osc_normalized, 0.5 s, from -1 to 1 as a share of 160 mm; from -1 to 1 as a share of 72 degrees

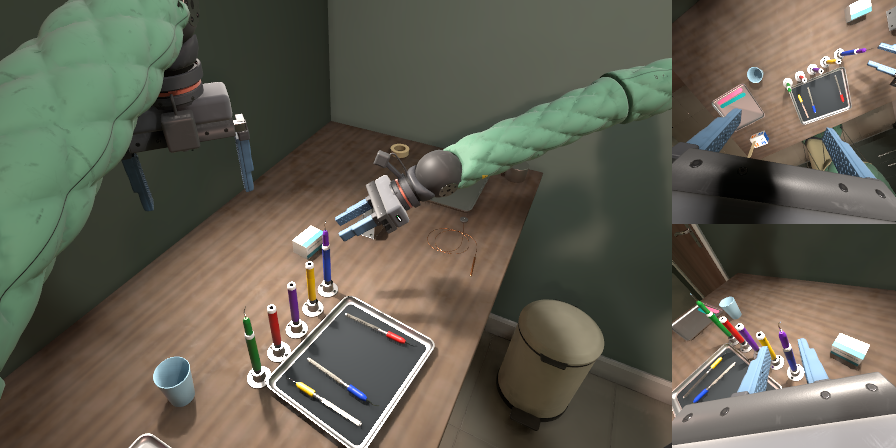R 696 319 178, 15 85 -50, 99 -17 0, 38. L 541 560 427, 0 0 -100, 0 -100 0, 110. Camera 66 532 731, 74 -23 -63, -31 -95 -2

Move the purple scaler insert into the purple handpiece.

[0.005, 0.094, -0.065, -0.002, -0.001, 0.003, 0.49, 0.000, -0.001, 0.003, 0.000, 0.000, 0.001, -1.00]
